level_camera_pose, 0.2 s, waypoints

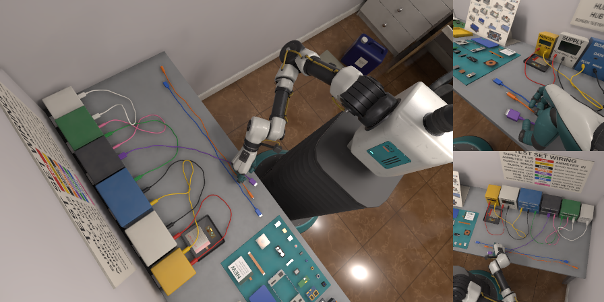R 292 1092 245, 32 91 -28, -66 0 -75, 14, tips 17 27 106, 17 67 108, 7 44 74, -10 40 66, -22 39 59. Base. Camera 1118, 18 94 30, 98 -18 0
R573773311532591472434500425014t500500500i500500500m500500500r500500500l500500500 B500500500

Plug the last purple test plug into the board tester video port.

R578776307532591472434500425014t499501500r500500499
